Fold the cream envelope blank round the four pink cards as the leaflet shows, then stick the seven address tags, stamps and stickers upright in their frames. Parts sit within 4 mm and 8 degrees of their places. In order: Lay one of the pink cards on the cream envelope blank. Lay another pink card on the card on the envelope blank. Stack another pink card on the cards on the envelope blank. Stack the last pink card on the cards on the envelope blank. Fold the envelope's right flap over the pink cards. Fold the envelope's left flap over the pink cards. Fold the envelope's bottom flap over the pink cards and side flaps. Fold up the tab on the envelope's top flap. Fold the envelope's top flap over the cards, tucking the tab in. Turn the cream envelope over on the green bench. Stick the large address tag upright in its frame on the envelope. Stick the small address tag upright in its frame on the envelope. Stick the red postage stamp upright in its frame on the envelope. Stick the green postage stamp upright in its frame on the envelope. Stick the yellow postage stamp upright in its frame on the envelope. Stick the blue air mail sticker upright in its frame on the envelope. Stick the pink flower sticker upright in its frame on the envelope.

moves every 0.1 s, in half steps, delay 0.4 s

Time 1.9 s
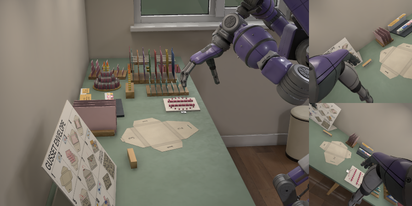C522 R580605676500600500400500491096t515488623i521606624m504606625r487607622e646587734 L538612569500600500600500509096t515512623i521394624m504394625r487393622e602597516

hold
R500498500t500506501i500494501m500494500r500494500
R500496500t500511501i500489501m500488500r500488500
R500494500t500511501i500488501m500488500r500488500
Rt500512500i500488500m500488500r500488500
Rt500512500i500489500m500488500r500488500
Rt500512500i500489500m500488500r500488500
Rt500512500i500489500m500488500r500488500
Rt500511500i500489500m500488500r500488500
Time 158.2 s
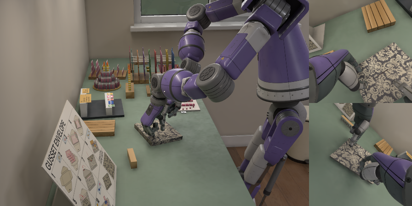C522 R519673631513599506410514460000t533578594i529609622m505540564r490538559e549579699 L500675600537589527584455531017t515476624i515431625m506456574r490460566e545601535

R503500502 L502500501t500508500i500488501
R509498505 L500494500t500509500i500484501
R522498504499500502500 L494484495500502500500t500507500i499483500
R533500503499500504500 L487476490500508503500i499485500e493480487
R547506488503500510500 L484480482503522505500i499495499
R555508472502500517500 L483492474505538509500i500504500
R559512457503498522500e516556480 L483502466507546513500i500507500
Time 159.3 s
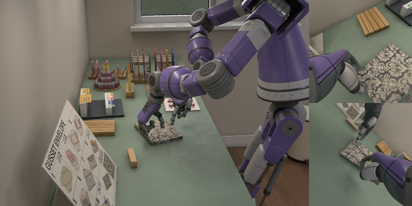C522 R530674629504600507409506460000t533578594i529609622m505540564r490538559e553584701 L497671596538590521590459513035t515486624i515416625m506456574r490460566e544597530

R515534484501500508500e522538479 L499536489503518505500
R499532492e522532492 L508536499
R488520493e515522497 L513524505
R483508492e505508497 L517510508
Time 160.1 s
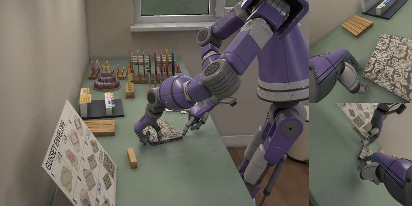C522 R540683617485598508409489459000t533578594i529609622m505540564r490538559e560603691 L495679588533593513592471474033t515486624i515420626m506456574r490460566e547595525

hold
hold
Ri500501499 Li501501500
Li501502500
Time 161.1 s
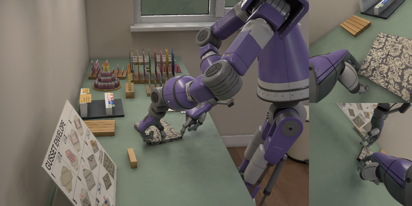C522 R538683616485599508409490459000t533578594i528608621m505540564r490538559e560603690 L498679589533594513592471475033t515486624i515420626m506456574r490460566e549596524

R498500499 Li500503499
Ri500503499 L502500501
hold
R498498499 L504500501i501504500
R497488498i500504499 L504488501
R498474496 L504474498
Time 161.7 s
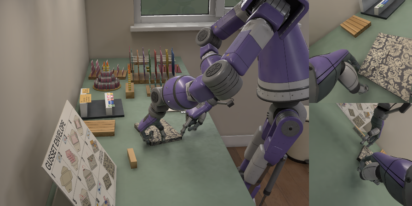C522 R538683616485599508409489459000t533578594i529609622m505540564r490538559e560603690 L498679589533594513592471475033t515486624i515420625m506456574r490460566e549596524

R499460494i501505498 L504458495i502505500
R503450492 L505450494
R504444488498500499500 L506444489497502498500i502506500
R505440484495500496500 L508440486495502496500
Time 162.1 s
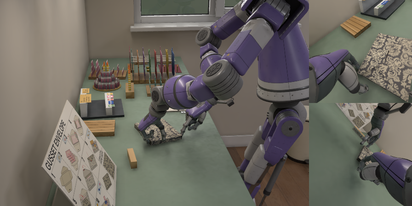C522 R538681616485599508409489459000t533578594i528608622m505540564r490538559e560603690 L498677590533594513592471475033t515486624i514419625m506456574r490460566e549595524

R507440478491500495500i500506497 L510438480491500495500i501506500
R511442473488500496500 L514440475488500493500
R512440469488500496500i501507497 L514438473488500493500i501506500
R511438466487500495500i501507497 L513436470488502493500
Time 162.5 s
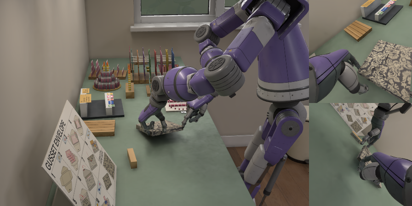C522 R539671614485599507409489459000t533578594i529608622m505540564r490538559e558600691 L499667587533594511592470475033t515486624i515419625m506456574r490460566e549591520

R511438466487500495500 L515436468485502493500
R513440467485500493500i501507497 L516436470485500493500i501506500
R512444471485500493500 L513438477486500492500
R509448479483502492500 L509444485485502491500
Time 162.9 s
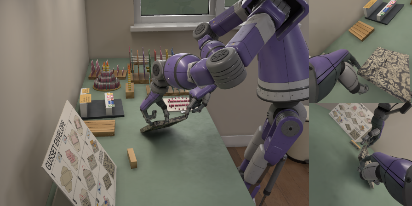C522 R541658608489599499409489459000t533578594i529608622m505540564r490538559e557598692 L501654582537593504591465478033t515486624i515420625m506456574r490460566e549584515

R497464500482502491500i500507497 L501462506482502491500
R486484525482500491500 L488480531480500490500
R478498544485500493500 L480496548485500491500
R476504550 L479504552
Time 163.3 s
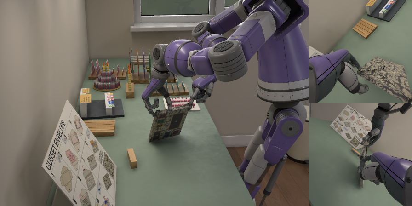C522 R545647601493599488409489460000t533578594i529609621m505540564r490538559e555597691 L504641576541591494589459482032t515486624i515421625m506456574r490460566e549577512

R477508553 L479508552
R476510550i501506498 L479510552
R474516553 L478516554
R473522557 L477524558
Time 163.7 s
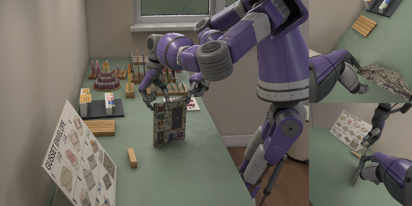C522 R542644606499597478408490462000t533578594i528610621m505540564r490538559e558594700 L501637581546587484587452487032t515486624i515421626m506456574r490460566e541579520

R473528560 L476530560
R472534562 L475536562i500503500
R473542560 L476544560
R473550560 L477552558i500502500
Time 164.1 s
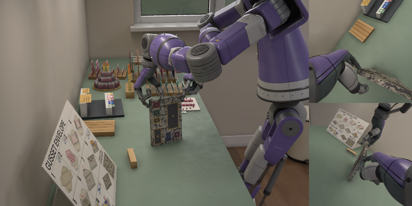C522 R538646617499597477408490462000t533578594i529610621m505540564r490538559e564590711 L497639592546587484587452487031t515486624i515422625m506456574r490460566e535584530

R475556554 L479556552
R479560547 L480560548
R484562540 L484564543i501503500
R486560535 L487562536
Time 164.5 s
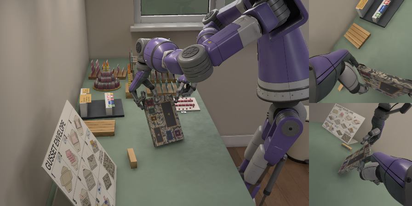C522 R532654629499597477408490462000t533578594i529611621m505540564r490538559e571588720 L491647604546587484587452487032t515486624i515422626m506456574r490460566e530588543

R489554527 L491556528
R491550518i500504498 L494554521
R493542512i500503499 L496546515i501503500
R494536508 L497540510
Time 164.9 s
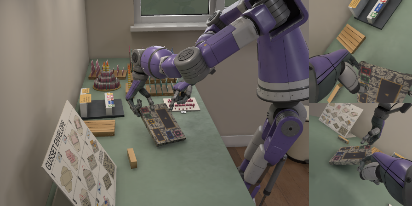C522 R528666638499597477408490462000t533578594i529611621m505540564r490538559e576589723 L487659614547587484586451487032t515486624i515421626m506456574r490460566e528593555

R496532505 L498534509
R498530503 L499534507
R499526502i501504498 L501528506
R498522503 L502526504i501503499
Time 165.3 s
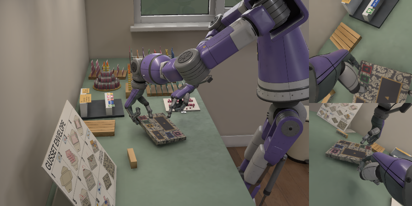C522 R526676642499597477408490462000t533578594i529611621m505540564r490538559e578594722 L485669617546587484587452487032t515486624i515421626m506456574r490460566e529597563

R497516500 L502518501
R498512499i501503498 L502512501
L502506501
R500504500
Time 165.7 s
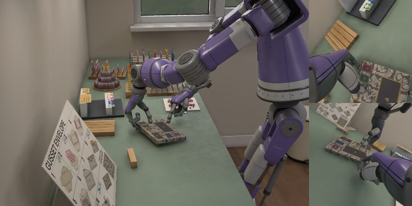C522 R526682643499597477408490462000t533578594i529610621m505540564r490538559e580597719 L485675618546587484587452487032t515486624i515421626m506456574r490460566e530599567

Ri500503499
Ri500504499
L502502501i501504501
R504500501i499503499 L497502500
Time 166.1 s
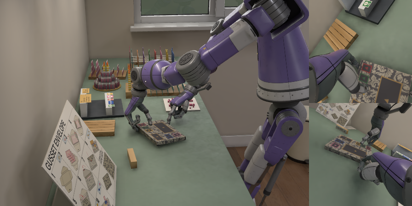C522 R526684643498597477408489462000t533578594i529610621m505540564r490538559e580599718 L485677618546587484587452487032t515486624i515421625m506456574r490460566e531600568

R510498503 L491502498
R518482506504500501500 L485484493503500502500i501503500
R521462509509500505500i500500501 L481464488509500505500i501500500
R518446506512500504500i500498501 L483448486512500507500i499497500
R512446501513500505500i500497501 L491448488513500505500
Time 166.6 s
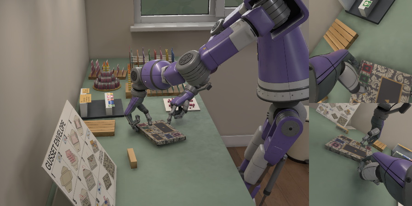C522 R526684643498597477408490462000t533578594i529611621m505540564r490538559e581599719 L485678618546587484587452487032t515486624i515422626m506456574r490460566e531600568

R504462501510500503500 L497464495
L500486497503500500500
hold
hold
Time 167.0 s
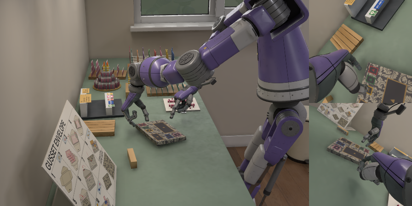C522 R530676645496598483408489461000t533578594i529611621m505540564r490538559e583596722 L481670617543590490588456484031t515486624i516422626m506456574r490460566e530598563

hold
hold
hold
R498498499
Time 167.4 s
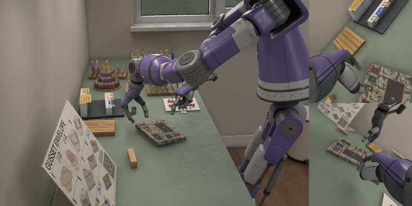C522 R530673645495599487408490461000t533578594i529610621m505540564r490538559e582594724 L481667616542590492589457483032t515486624i515421626m506456574r490460566e530597559

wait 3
R499494507e498490506 L499492492509494502500t500495500i500505500
R499488514e500482513 L498480480521486506500i500506500
R499476527e508472522 L497464462538472510500t500495500i500506500
R500464538e515462529 L497448445556460513500t500496500i500505500
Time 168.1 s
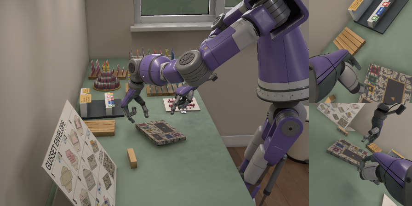C522 R530672645495599487408490461000t533578594i529610621m505540564r490538559e582594724 L481667616542590492589457483032t515486624i515421626m506456574r490460566e530597559

R501450551e522448540 L495434428570450517500t500496500
R499444560e528440542 L497426419579442519500t500499500
R499442563e532436540 L497424419584440520500t501493499i501509498m500500499r500500499
R499440563e534434537 L497424422584440520500t500498500i500501500m500500501r501500500
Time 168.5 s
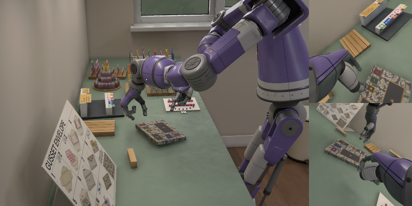C522 R530669649495599487408490461000t533578594i529610621m505540564r490538559e582590726 L480661612537592515593464488024t515481624i515427626m506456574r490460566e534598548

R500444561e535438533 L501432427579440519500t500499500i500499500r501500500
R499446560e538440530 L502438433576440516500m500500501r500500501
R498444562e540440524 L506450434569436506500e632582522
R498440564e544438522 L509462426563426494500e643612574
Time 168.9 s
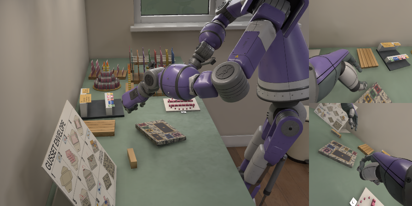C522 R529657662494599487408490461000t533578594i529610621m505540564r490538559e588578734 L478645597506569572597479512016t515476624i516433625m506457574r490460566e554596520

R501442564 L513478419553418478500e633616616
R500444566 L516494411545416464500e603604641
R497440566e557464509 L516496408544418460500e560578641
R498442564e561482507 L513498406544422463500e522554624
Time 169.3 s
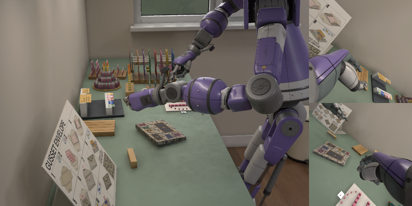C522 R529645675494599487408490461000t533578594i529610621m505540564r490538559e596566741 L478631584465525590587472542018t515476624i515430625m506457575r490460566e578603514

R499440563e559488503 L507490404543426470500e490534591
R499440563 L502490400542430475500e469518552
R500444558 L499488398543434478500e451510530
R498446554 L496484395542434479500e432506528
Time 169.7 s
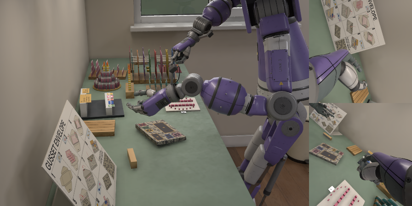C522 R529632688494599486408489461000t533578594i529610621m505540564r490538559e607555744 L479627565423512563543438566018t515476624i515430625m506457575r490460566e599623539

R500460543 L496484395543432478500e414502529
R499472530 L493482398544432479500e399494522
R501488516 L492484400543434480500e386484523
R499496504500500500500 L491484404539440480500e380472521
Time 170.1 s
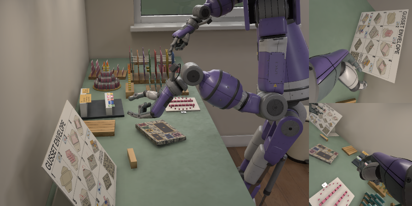C522 R529620701494599487408490461000t533578594i529610621m505540564r490538559e618553744 L479624542404514523501415553019t515476624i515430625m506457575r490460566e594628551

R500498500 L494486427531452483500e397468521
L495490451521466489500e426472513
L497496475512482494500
R500500500
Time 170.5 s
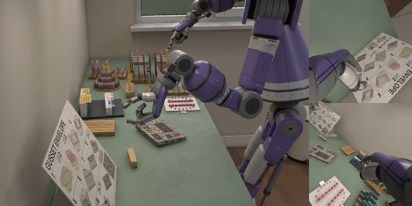C522 R529615707495599487408490461000t533578594i529610621m505540564r490538559e622553744 L478620519405526484471406519019t515476624i515430625m506457575r490460566e574627555

hold
hold
hold
hold
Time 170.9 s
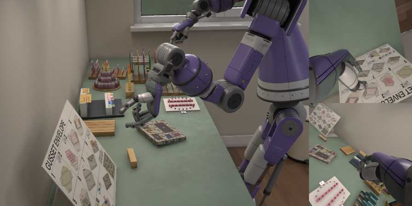C522 R529615707495599487409490461000t533578594i529610621m505540564r490538559e622553744 L477619509412536469463407499019t515476624i515430625m506457575r490460566e559621558

R500498500 L500498500
Re503508500 L500496500e494504498
R500496500e504518501 Le487514495
R500500500e507532501 Le479524491
Re507540501 Le474530488
Re507544501 Le471532485
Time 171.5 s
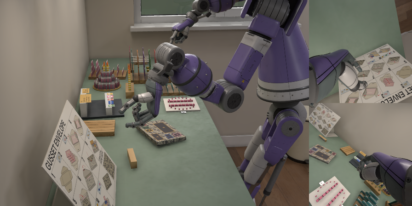C522 R529614707495599487409490461000t533578594i529610621m505540564r490538559e622553744 L477619509412536469463407499019t515476624i515430625m506457575r490460566e558621558

Re507544501 Le470532484
R500500500e506544499 L500500500e470532484
R500500500e503538500 Le473526486
Re500528500 L500500500e480518490
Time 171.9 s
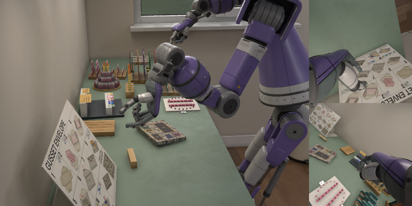C522 R528615707495599487408490461000t533578594i529610621m505540564r490538559e623559744 L477619509412536469462407499019t515476624i515430625m506457575r490460566e555626556

R500502500 L500502500e488512493
hold
L500502500
hold
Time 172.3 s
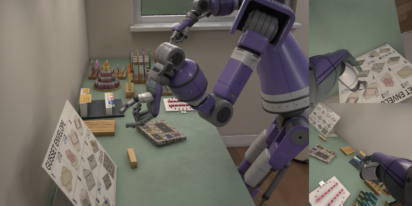C522 R529615707495599487409490461000t533578594i529610621m505540564r490538559e624568744 L477619509412536469463407499019t515476624i515430625m506457575r490460566e549632553

hold
hold
hold
B499497499
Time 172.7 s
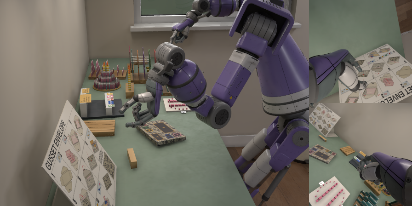C522 R529615707494599487409490461000t533578594i529610621m505540564r490538559e624570744 L477619509412535469463407499019t515476624i515430625m506457575r490460566e548634552

B496491496
B493484493
B491477490
B489472488
B487468486
B486466485
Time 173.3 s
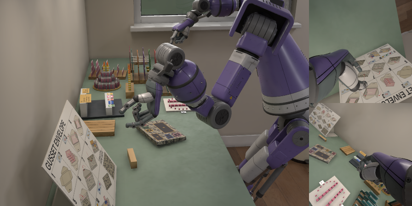C522 R529615708495599487408490461000t533578594i529610621m505540564r490538559e626570745 L477619510412536469463407499019t515476624i515430625m506457575r490460566e548634554

B486465484
B487467485
B488469487
B489472488
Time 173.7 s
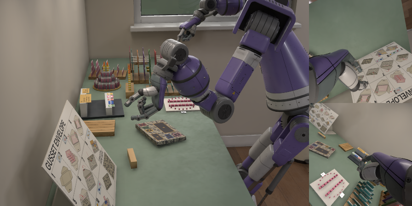C522 R540615721494599487407490464000t533578594i529610621m505540564r490538559e637570754 L481619525411536472463407500019t515476624i515430625m506457575r490460566e553634566

B491479490
B494485493
B497492496
B500496498
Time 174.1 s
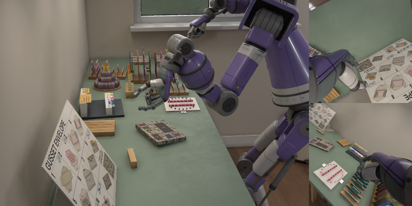C522 R553615737493599487406490469000t533578594i529610621m505540564r490538559e652570765 L486619543410536476463407502019t515476624i515430625m506457575r490460566e560634581

B503495497
B506490494
B509484490
L499498504 B512477487
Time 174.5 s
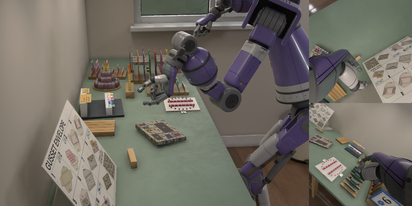C522 R560615744493599487405489471000t533578594i529610621m505540564r490538559e659570771 L489619553409535478463407503019t515476624i515430625m506457575r490460566e563634588

B514472484
B516469482
B518466480
B519464479
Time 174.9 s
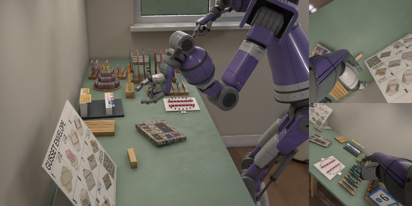C522 R561615749493599488404490472000t533578594i529610621m505540564r490538559e660570774 L486619558409536480463407503019t515476624i515430625m506457575r490460566e561634593

B520462477
B520462477
B519464478
B518466480
